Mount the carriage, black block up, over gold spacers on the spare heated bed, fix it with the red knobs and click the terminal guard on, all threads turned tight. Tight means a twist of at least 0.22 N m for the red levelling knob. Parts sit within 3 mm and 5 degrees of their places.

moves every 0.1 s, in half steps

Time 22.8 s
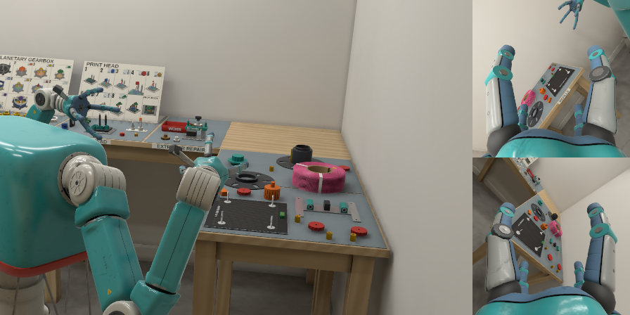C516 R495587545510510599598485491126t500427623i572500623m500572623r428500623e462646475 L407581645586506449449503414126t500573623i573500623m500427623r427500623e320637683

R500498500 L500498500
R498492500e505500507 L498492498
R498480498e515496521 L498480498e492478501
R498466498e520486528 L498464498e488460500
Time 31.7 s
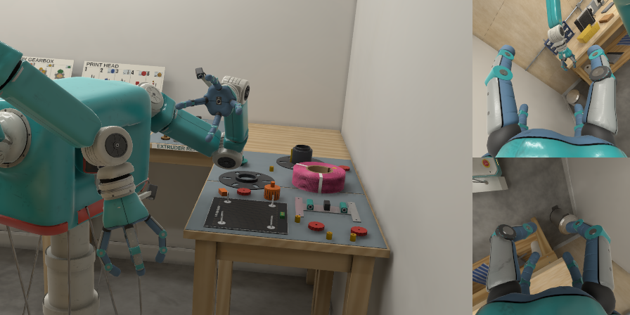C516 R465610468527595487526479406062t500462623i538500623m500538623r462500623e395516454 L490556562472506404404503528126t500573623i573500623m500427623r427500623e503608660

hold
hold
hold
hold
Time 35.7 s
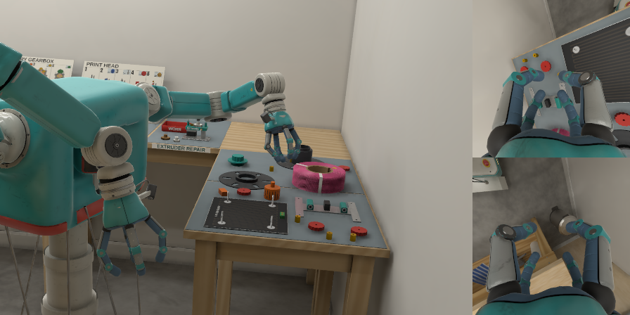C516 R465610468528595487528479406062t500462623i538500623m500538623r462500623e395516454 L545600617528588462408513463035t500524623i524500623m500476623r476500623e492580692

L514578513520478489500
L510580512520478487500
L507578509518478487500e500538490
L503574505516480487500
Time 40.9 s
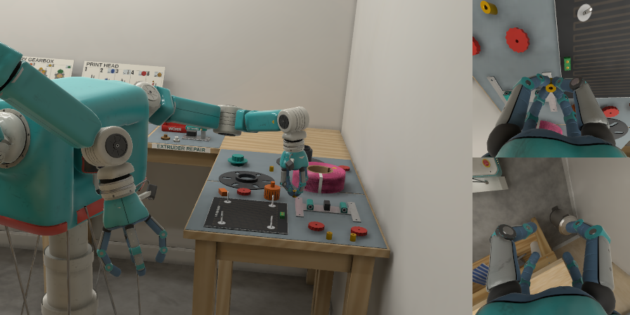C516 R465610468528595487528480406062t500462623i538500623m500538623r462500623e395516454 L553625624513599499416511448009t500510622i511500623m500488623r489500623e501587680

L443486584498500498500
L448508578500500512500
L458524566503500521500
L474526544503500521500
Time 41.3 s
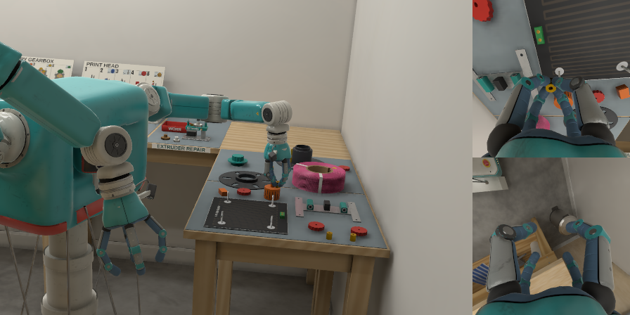C516 R465610469528595487528479406062t500462623i538500623m500538623r462500623e395516454 L543625639510600499415508448009t500510622i511500623m500488623r489500623e490582694

L486520524501500516500
L492512509
hold
hold
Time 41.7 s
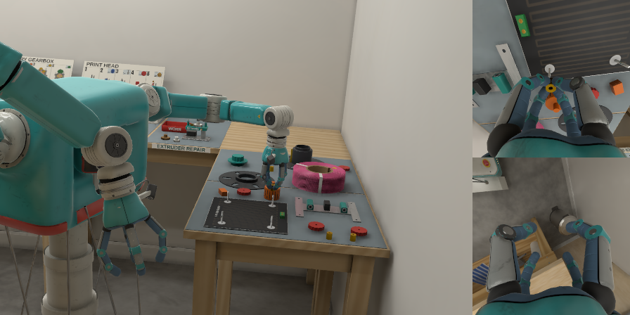C516 R465610468528595487528480406062t500462623i538500623m500538623r462500623e395516454 L540629644501600500415500448009t500510622i511500623m500488623r489500623e489582695

L500496500
L500498500
L500502500
L502506500e501514496
L502512500
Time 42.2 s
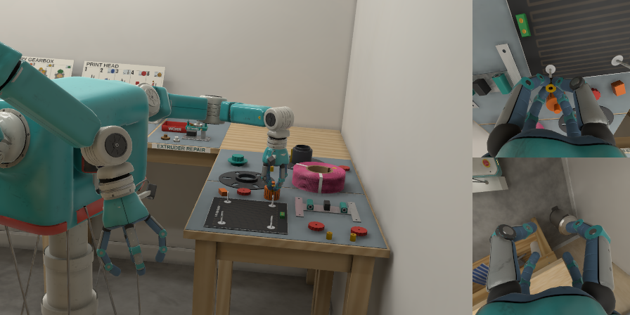C516 R465610468528595487528480406062t500462623i538500623m500538623r462500623e395516454 L540631644501600500415500448009t500510622i511500623m500488623r489500623e489583695

L502514500
L500514500
L498512500
L498508500
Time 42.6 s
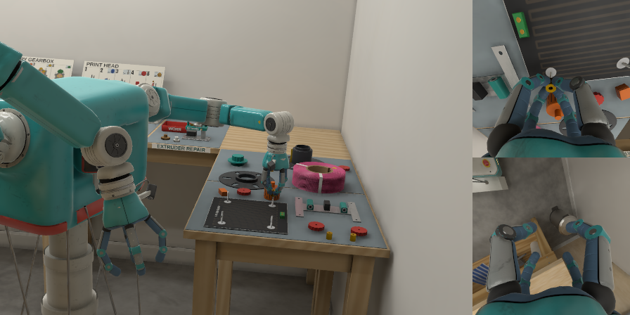C516 R465610468528595487528480406062t500462623i538500623m500538623r462500623e395516454 L541634644501600500415500448009t500510622i511500623m500488623r489500623e489585694

L500504500
L500502502
hold
hold
hold
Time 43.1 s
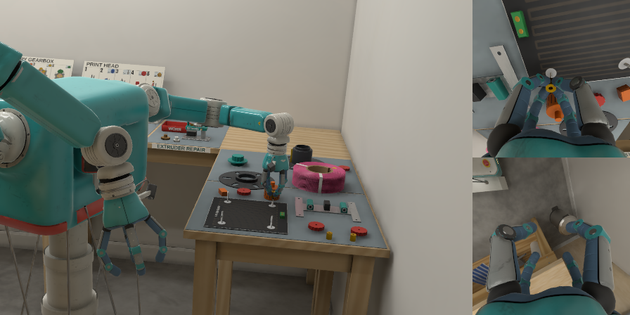C516 R465610468528595487528479406062t500462623i538500623m500538623r462500623e395516454 L541635644501600500415500448009t500510622i511500623m500488623r489500623e488586694

L500502500
L500510500
L498520500
L498526500
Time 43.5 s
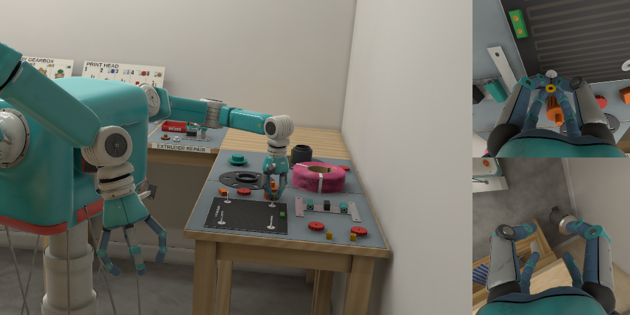C516 R465610468528595487528480406062t500462623i538500623m500538623r462500623e395516454 L541637644501600500415501448009t500510622i511500623m500488623r489500623e488587694

L498522500
L498516500t500489494i482500489m500517490r518500489
L500508500t500496498i493500497m500506497r507500497
L500504500t500501500i501500500m500499500r499500500
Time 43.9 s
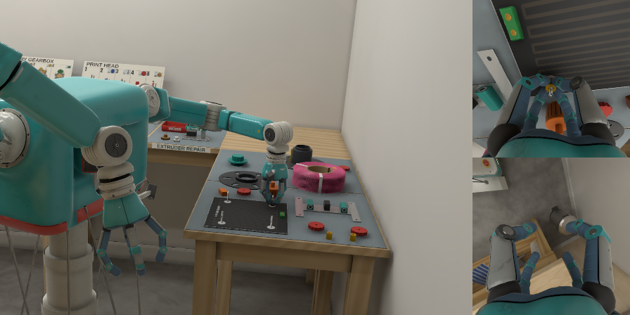C516 R465610468528595487528480406062t500462623i538500623m500538623r462500623e395516454 L541642644501600500415501448010t500511623i512500623m500488623r489500623e488589694

Lt500502500i502500500m500498500r498500500
Lt500503500i503500500m500497500r497500500
Lt500504500i504500500m500496500r496500500
Lt500506500i506500500m500494500r493500500
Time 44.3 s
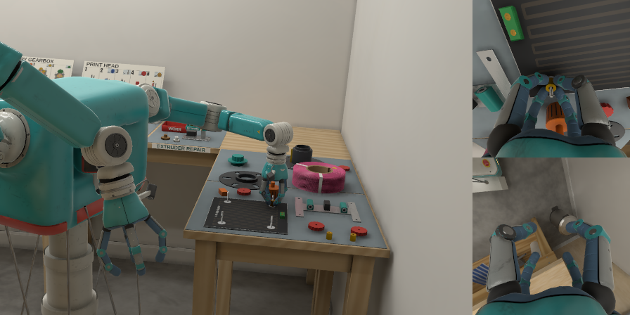C516 R465610468528595487528480406062t500462623i538500623m500538623r462500623e395516454 L541642643501600500415501448015t500514623i514500623m500485623r486500623e488589694

Lt500505500m500496500
Lm500497500r496500500
R498496498t500504500i496500500m500496500r504500500 L498496500t500502500
R494492489498504500500t500511500i488500500m500488500r512500500e486512487 L498486500
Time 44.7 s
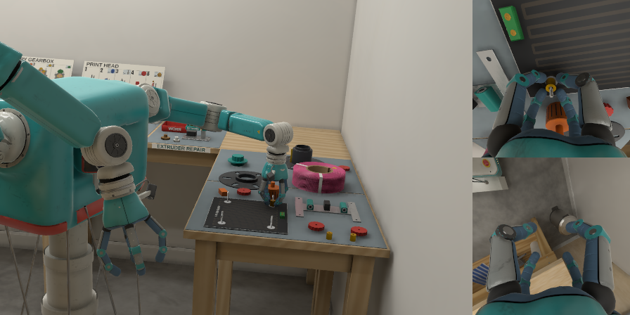C516 R465610468528595487528480406062t500463623i538500623m500538623r462500623e395516454 L541642643501600500415501448026t500519623i519500623m500480623r480500623e488589694

R486486475498512498500t500511500e470522473 L498474500
R476484449497520495500t500504499i494500499m500494499r506500499e448536457 L496456497
R466482427495528493500t500517493i475500489m500475489r525500489e434540456 L495438493498498498500
R460486414493534493500t500502499i496500499m500496499r504500499e427542463 L486432475497496491500
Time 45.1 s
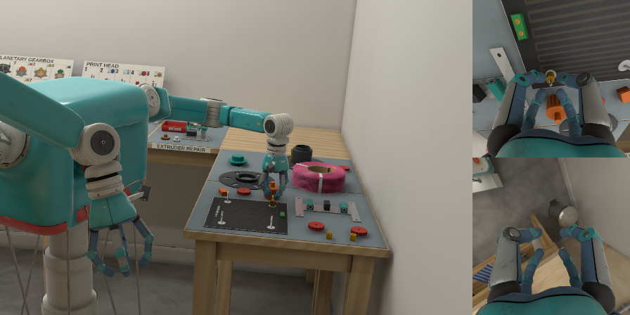C516 R460607458528594481513477404034t500476621i523500621m500523621r477500621e384523446 L540633643501600499415501447027t500520623i520500623m500480623r480500623e488585694

R459488408493534493500t500515495i480500491m500480491r520500491e426546467 L479430456496494485500t500504500i505500500m500496500r496500500
R457492404493534491500t500494504i509500505m500509505r491500505 L469440434495490481500m500495500
R457494406494534489500 L461452418493488479500t500504500m500496500
R458496410494534489500 L457466408491488480500
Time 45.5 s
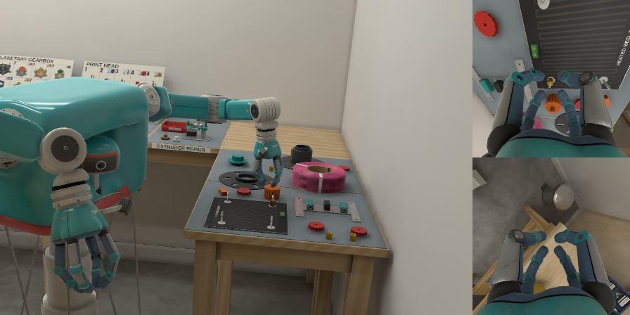C516 R451605437528591469487472405027t500478622i519500621m500519621r481500621e368535439 L534621629515599496420510441035t500524623i524500623m500476623r476500623e491583693

R461496418494530489500t500497501 L457474404489488482500
R470498436493524491500 L455480403489488484500e540512454
R480500460495514495500 L455484403488490486500e546502445
R491498482 L455486403484490489500e545500439
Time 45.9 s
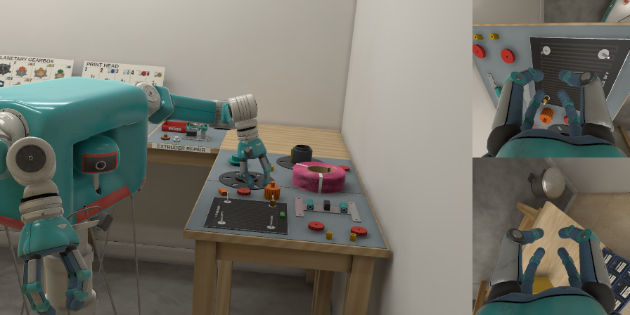C516 R444605423528588461468470410036t500475623i524500623m500524623r476500623e358549436 L525616608528596490426514434036t500525623i525500623m500475623r476500623e500585682

R499498496500502500500 L455488403481490493500e543512428
R500496500 L455490403481490495500e542508422
L455494403480490497500e540502421
L456494401480492501500
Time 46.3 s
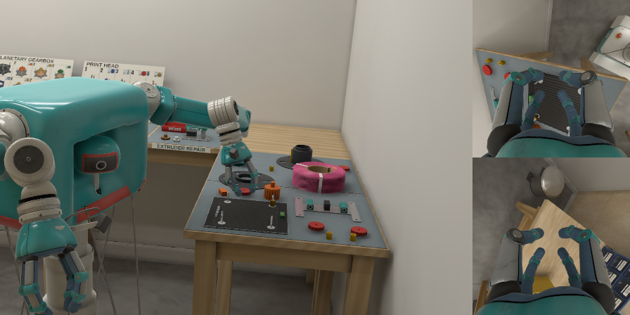C516 R444605422528588461467470410036t500475623i525500623m500524623r476500623e358550436 L515614586533592479432508427036t500525623i525500623m500475623r476500623e509586666

L457496404479494503500
L459500408479492503500
L463502419479494503500
L472502438483496503500
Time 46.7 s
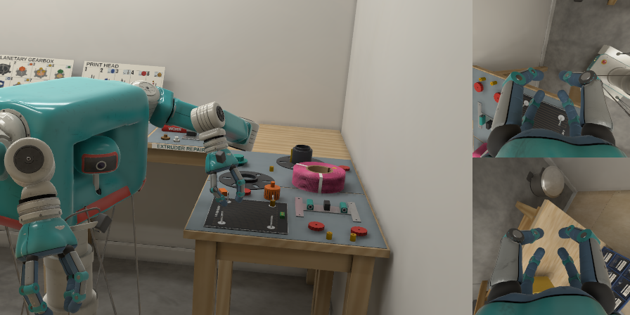C516 R444605422528588461468470410036t500475623i525500623m500524623r476500623e358550436 L505615566532589467436495423036t500525623i525500623m500475623r476500623e513592647

L482502462489498502500
L490500484496498501500
hold
L500498500
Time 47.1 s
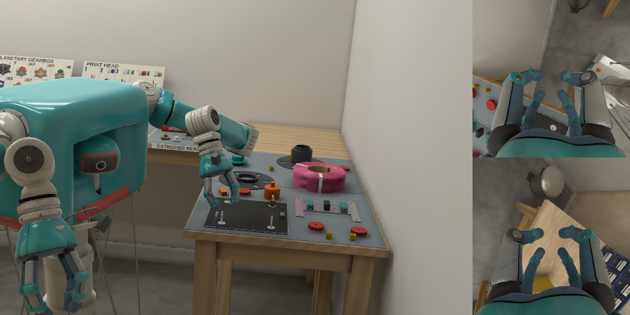C516 R444605422528588461468470410036t500475623i525500623m500524623r476500623e358550436 L503615561531588464437491423036t500525623i525500623m500475623r476500623e513594643

hold
hold
hold
R498496502
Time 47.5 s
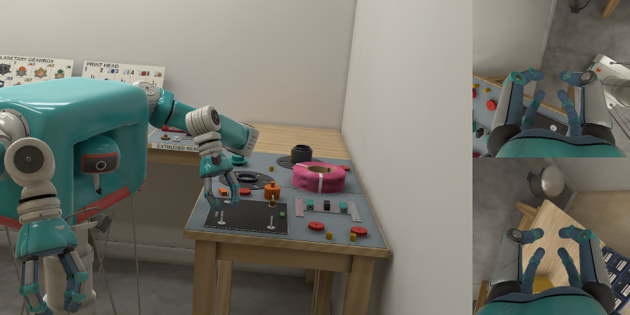C516 R444605423528588461468470410036t500475623i525500623m500524623r476500623e358550436 L503615560531588464437491423036t500525623i525500623m500475623r476500623e513594643

R496496501
hold
hold
R500496500
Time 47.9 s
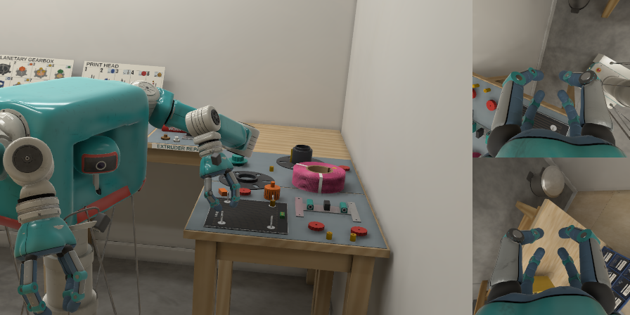C516 R444605423528588461468470410036t500475623i525500623m500524623r476500623e357550436 L503615561531588464437491423036t500525623i525500623m500475623r476500623e513594643

hold
B497500500
B489500500
B478500499
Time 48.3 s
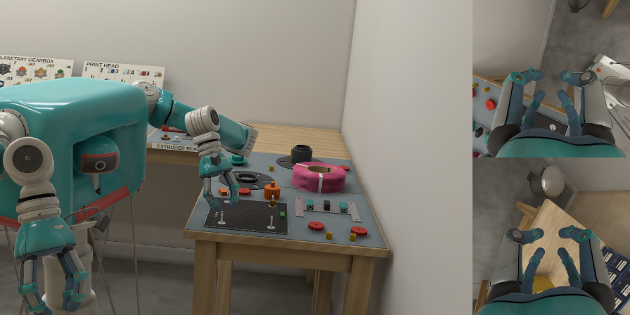C516 R443605423528588461468470410036t500475623i525500623m500524623r476500623e356550437 L502616561531588464438490422036t500525623i525500623m500475623r476500623e510594644

B467501497
B458501495
B450501495
B442501495
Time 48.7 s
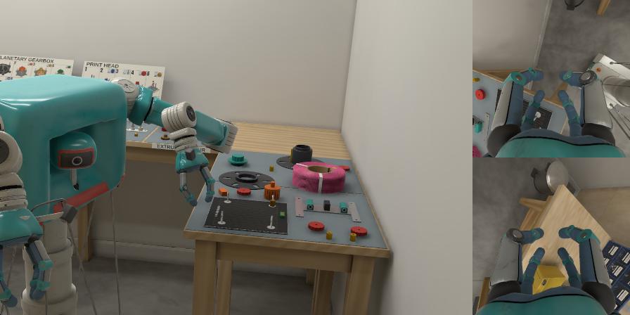C516 R427605430528588461468470410036t500475623i525500623m500524623r476500623e340550443 L485615568531588464438491422036t500525623i525500623m500475623r476500623e494594651

B438502495
B436502496
B436501498
B437501499
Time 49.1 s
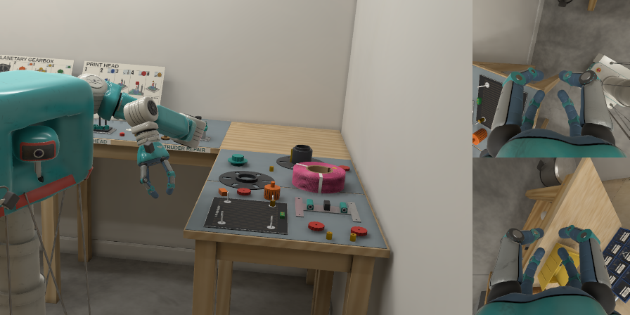C516 R402605439528588461467470410036t500475623i525500623m500524623r475500623e313550454 L462615577531588464437491423036t500525623i525500623m500475623r476500623e468594660

B441501499
B447501499
B456501500
B466501500
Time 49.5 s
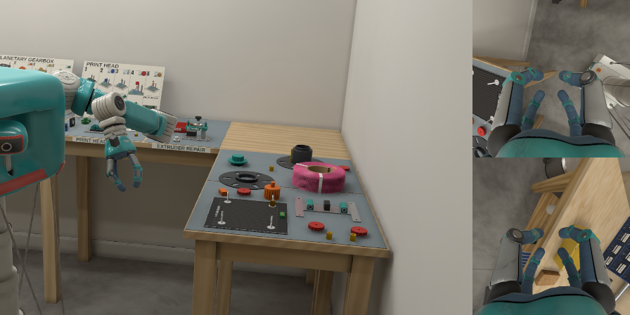C516 R379605448528588460467470410036t500475623i525500623m500524623r475500623e291550463 L439615586531588464437491423036t500525623i525500623m500475623r476500623e447594669

B477501501
B488501501
B497501503
B500501508
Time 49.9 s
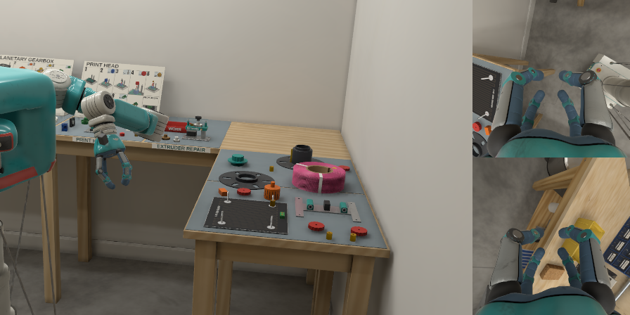C516 R371605451528588460467470410036t500475623i525500623m500524623r475500623e285550465 L432615589531588464437491423036t500525623i525500623m500475623r476500623e442594671

B500501516
B500501524
R497496504 L495496503 B500502530
B499503535
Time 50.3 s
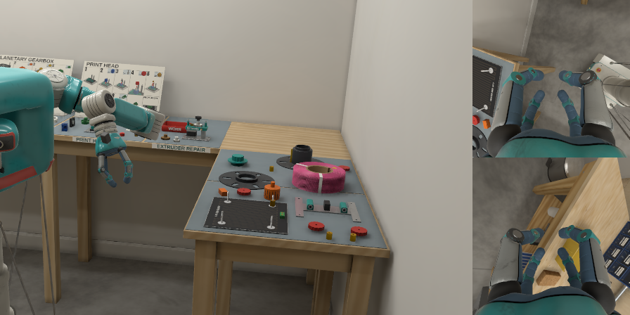C516 R380605453530588462472470409036t500475623i525500623m500524623r475500623e293550462 L432615594533588466441491420036t500525623i525500623m500475623r476500623e437594677

B499503541
B498504547
R500498500 L500498502 B498505551
B498507557
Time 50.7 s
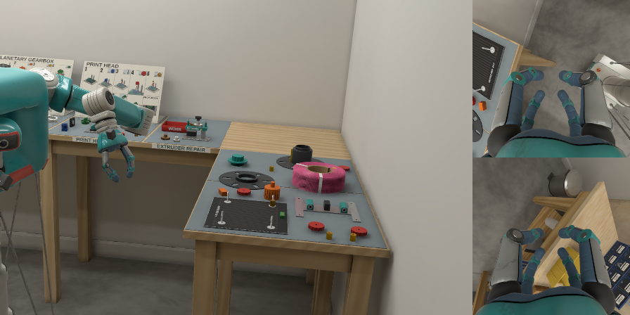C516 R398605460535588466484470406036t500475623i525500623m500524623r475500623e311550458 L431615606537588470452491413036t500525623i525500623m500475623r476500623e426594689

B498508563
R502498500 B497509567
B496511571
B496513574
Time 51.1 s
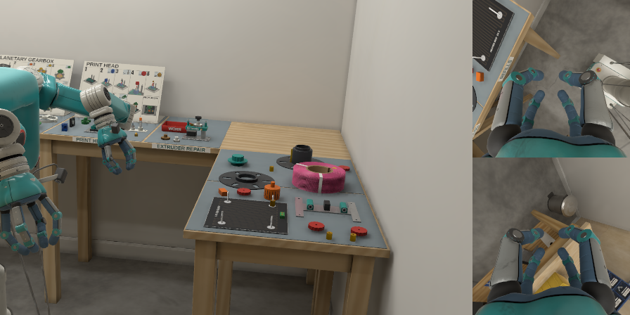C516 R420605471539588472500470405036t500475623i525500623m500524623r475500623e338549455 L429615621542588476467491406036t500525623i525500623m500475623r476500623e408594704

L500498502 B497515580
B497517584
R500498502 B497519585
B497521586
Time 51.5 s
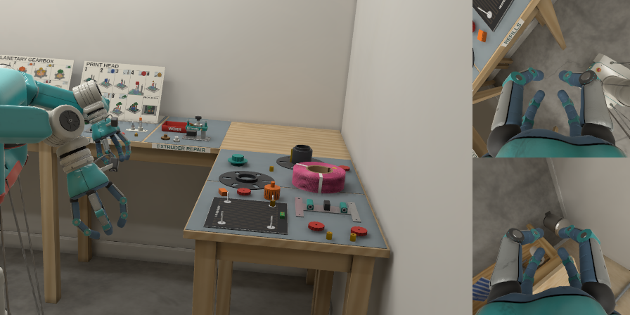C516 R449605496545588483523470408036t500475623i525500623m500524623r475500623e370549459 L420615644546588488491491401036t500525623i525500623m500475623r476500623e382594717

R500498500 B498523590
B500525593
B501527596
B502529589
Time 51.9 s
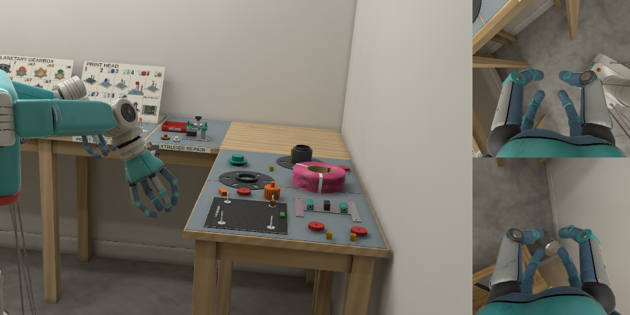C516 R472605529548588495547470417036t500475623i525500623m500524623r475500623e406549472 L406615664548588500518491402036t500525623i525500623m500475623r476500623e349594724

B502531581
B501533573
R498498500 B501536569
B500538573
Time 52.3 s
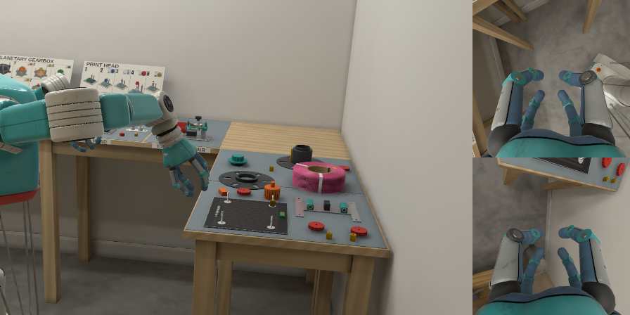C516 R487605564548588507566470431036t500475623i525500623m500524623r475500623e436549494 L389615679546588512541491409036t500525623i525500623m500475623r476500623e320594724

B500540569
B500541567
B500543561
B500545550
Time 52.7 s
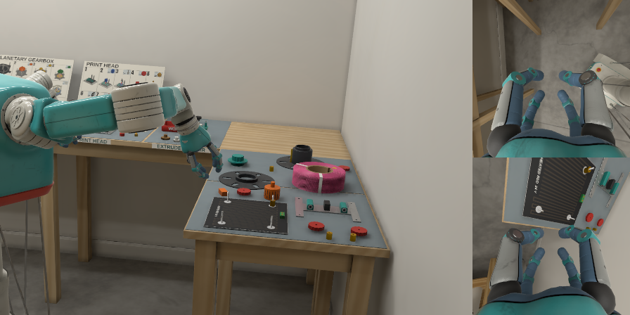C516 R492605596545588517578470445036t500475623i525500623m500524623r475500623e459549519 L374615689543588521558491419036t500525623i525500623m500475623r476500623e294594718

B499547546
R500498498 B499549541
B498551538
B498552533
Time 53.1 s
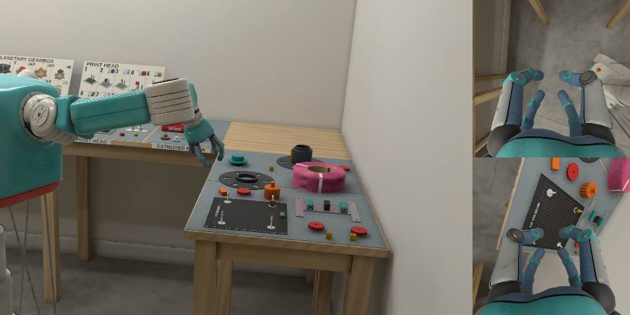C516 R492605622542588524586470459036t500475623i525500623m500524623r475500623e471549539 L360615694539588528571491430036t500525623i525500623m500475623r476500623e278594711

B497553529
R498498498 B497554522
R499498496 B497555520
B497556517
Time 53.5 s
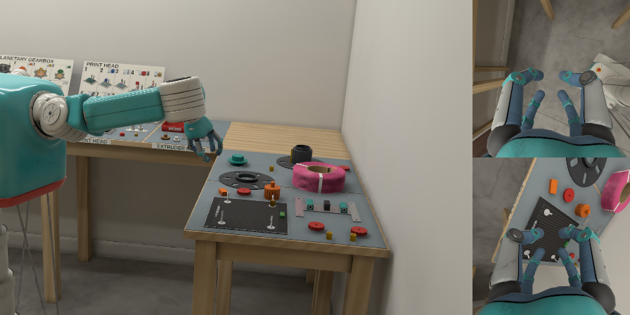C516 R490605636540588527589470466036t500475623i525500623m500524623r475500623e477549551 L353615697537588531576491436036t500525623i525500623m500475623r476500623e270594706

B497557505
B498557500
R499496494 B501557496
B508558480
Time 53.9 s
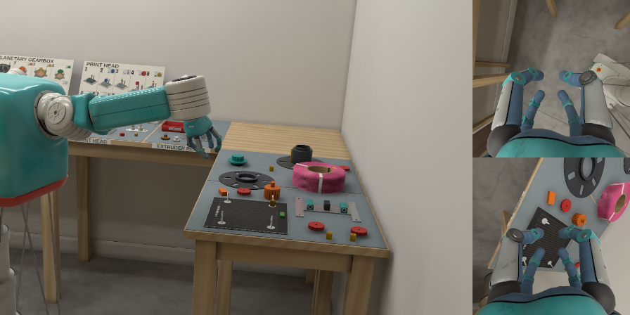C516 R489605643539588529591470470036t500475623i525500623m500524623r475500623e479550557 L349615698535588533579491440036t500525623i525500623m500475623r476500623e267594705

R502500502 L503500505 B515557465
B522556452
R501496496 B528554441
R501496496 L500498498 B534552433
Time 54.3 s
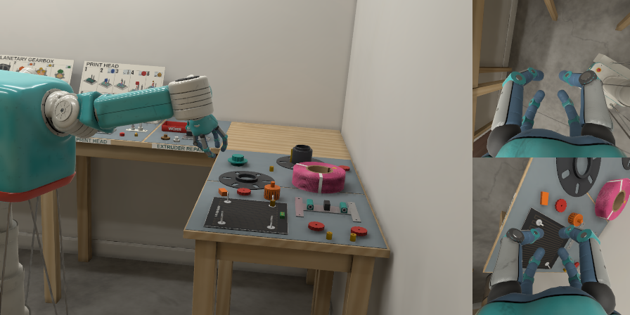C516 R494605646540588527589470466036t500475623i525500623m500524623r475500623e480550560 L358615708537588531576491436036t500525623i525500623m500475623r476500623e276594719

L504500501500502500500 B540550427
R502500500500502500500 B546547420
B552544414
B555541411
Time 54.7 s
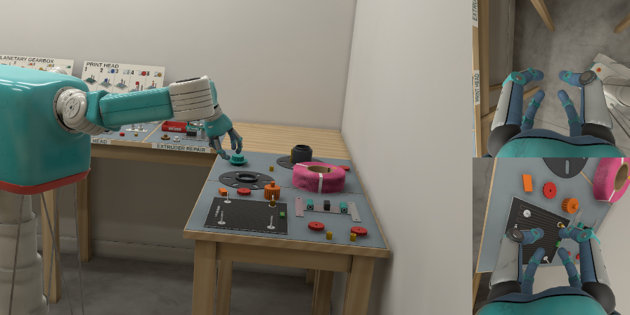C516 R505605643543588522584470455036t500475623i525500623m500524623r475500623e480551559 L377615721541588526567491427036t500525623i525500623m500475623r476500623e301594745

L502498500 B559538408
R500498498 B563534405
B565531402
L502498498 B567527400
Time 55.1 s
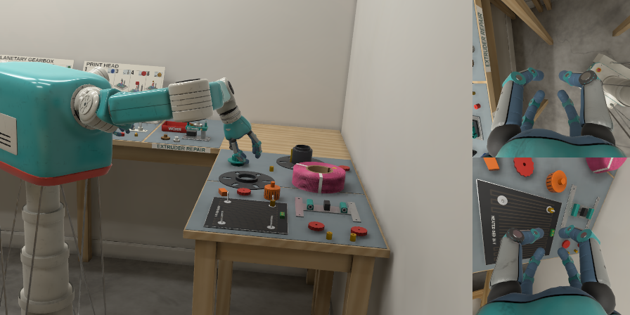C516 R522605634547588512573470438036t500475623i525500623m500524623r475500623e480551557 L413615738545588517550491414036t500525623i525500623m500475623r476500623e339594775

R500498498 B569523401
B571519400
B571516400
B568513402
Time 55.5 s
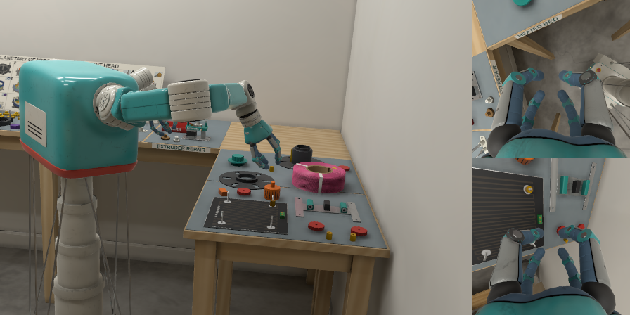C516 R535605624548588504560470426036t500475623i525500623m500524623r475500623e479551556 L447615746547588508534491406036t500525623i525500623m500475623r476500623e387594798

R498496498 B567509407
B566506410
B563503412
B559501416
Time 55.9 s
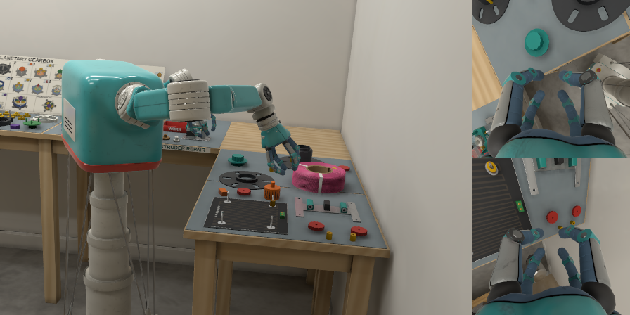C516 R547605610548588493543470415036t500475623i525500623m500524623r475500623e478551556 L487615748548588498513491401036t500525623i525500623m500475623r476500623e434594811

B554498426
B549496438
R502500500 B543494449
B536493462
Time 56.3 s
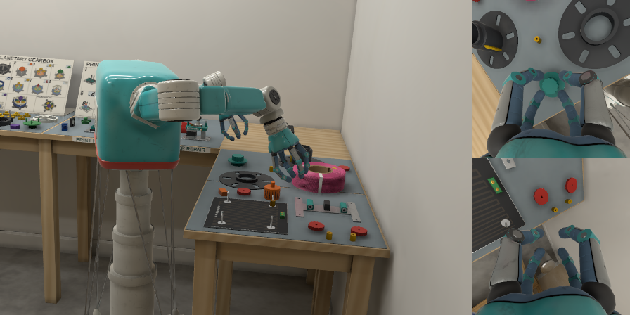C516 R550605595546588484526470408036t500475623i525500623m500524623r475500623e472551555 L516615742547588489494491401036t500525623i525500623m500475623r476500623e475594813

R498496500 B529492478
R500496500500498500500 B521490494
R502496502 L498496502500498500500 B513490504
hold
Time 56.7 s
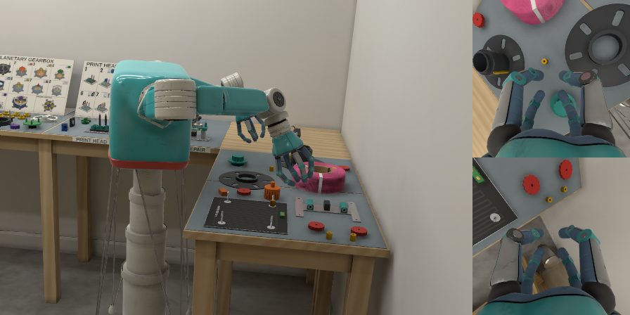C516 R552605589544588481520470407036t500475623i525500623m500524623r475500623e471551555 L529615738545588486488491401036t500525623i525500623m500475623r476500623e493594812

hold
R496498499
L498498500
hold
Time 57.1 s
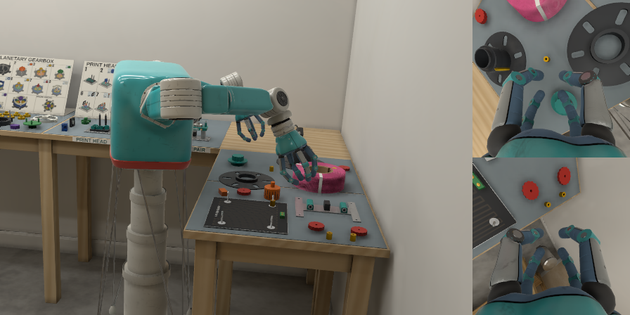C516 R554605591545588482522470407036t500475623i525500623m500524623r475500623e474550555 L528615739546588487490491401036t500525623i525500623m500475623r476500623e491594813

hold
hold
hold
R508496501 L510500500500498500500 B500500500
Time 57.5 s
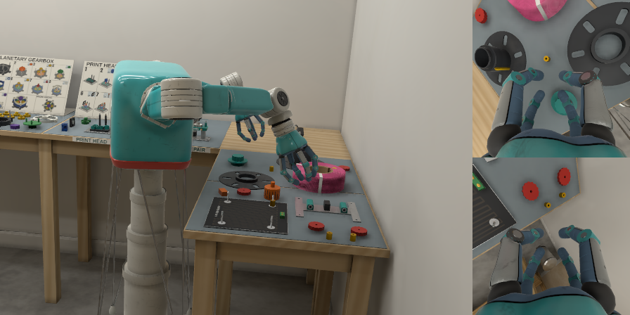C516 R554605592545588482522470407036t500475623i525500623m500524623r475500623e475550555 L528615740546588487490491401036t500525623i525500623m500475623r476500623e491594813

R520498503 L524508500500496502500
R535512506502500500500 L538528500498496502500
R542528505504500501500 L538544500498494500500
R538548504 L524544500498494498500
